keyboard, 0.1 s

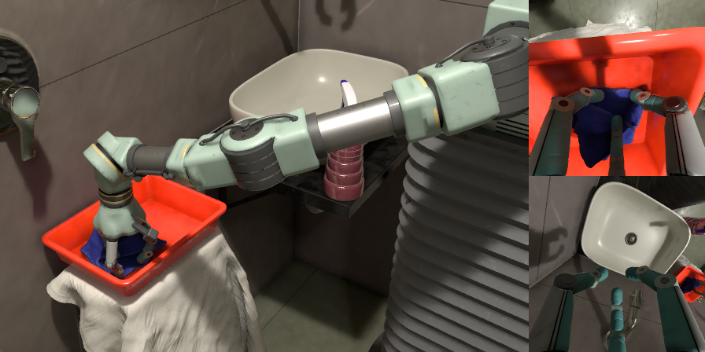R 157 315 1466, 0 100 0, -61 0 -79, 30, tips 0 -23 147, 20 12 147, -20 12 147. L -278 768 898, -4 100 4, -18 3 -98, 43, tips 0 30 146, 26 -15 147, -26 -15 147. Camera 1482, 0 54 84, 100 1 0

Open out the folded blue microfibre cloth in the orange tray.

L> d1 l1
